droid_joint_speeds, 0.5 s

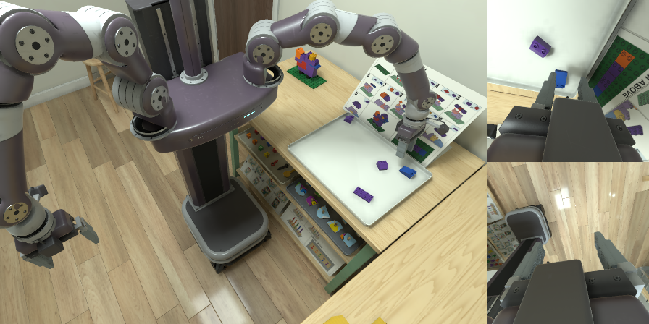R joints 60 11 42 93 0 34 -60, 239 -499 236, 0 0 -100, 0 -100 0, 94. L joints 48 65 20 56 19 30 120, 448 566 75, 23 1 -97, -7 100 0, 42. Torso joints 796. Base. Camera 654 -273 866, -51 32 -80, 55 83 -2

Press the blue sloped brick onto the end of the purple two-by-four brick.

[0.00, 0.00, 0.00, 0.00, 0.00, 0.00, -0.01, 0.00, -0.17, 0.43, -0.28, -0.42, -0.12, 0.20, 0.31, 0.55, 0.000, 0.000, 0.000, 0.000]
